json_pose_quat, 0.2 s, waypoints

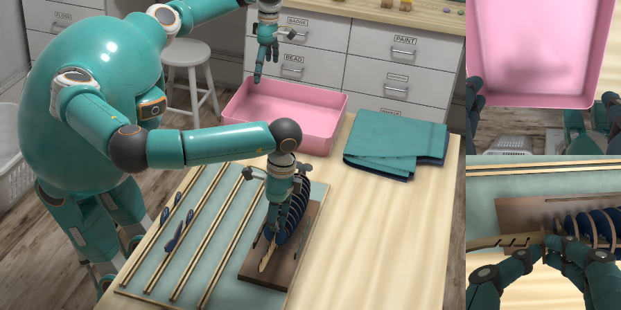R 584 -302 128, -1 4 -100, -1 100 4, 0, tips 0 -9 145, 12 9 146, -12 9 146. L 373 287 189, 1 0 -100, 0 -100 0, 126, tips 0 75 145, 12 -74 147, -12 -74 147. Base. Camera 830 -1384 1062, -25 78 -57, 94 33 4
{"right": {"position": [0.584, -0.302, 0.128], "rotation": [0.004, 0.006, -1.000, -0.020], "gripper": 0.000, "thumb": [0.000, -0.009, 0.145], "index": [0.012, 0.009, 0.146], "middle": [-0.012, 0.009, 0.146]}, "left": {"position": [0.373, 0.287, 0.189], "rotation": [0.001, -1.000, 0.001, -0.003], "gripper": 0.126, "thumb": [0.000, 0.075, 0.145], "index": [0.012, -0.074, 0.147], "middle": [-0.012, -0.074, 0.147]}, "base": [0.000, 0.000, 0.000]}

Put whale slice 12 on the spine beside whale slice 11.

{"right": {"position": [0.584, -0.303, 0.129], "gripper": 0.005, "thumb": [0.000, -0.012, 0.145], "index": [0.012, 0.012, 0.146], "middle": [-0.012, 0.012, 0.146]}}
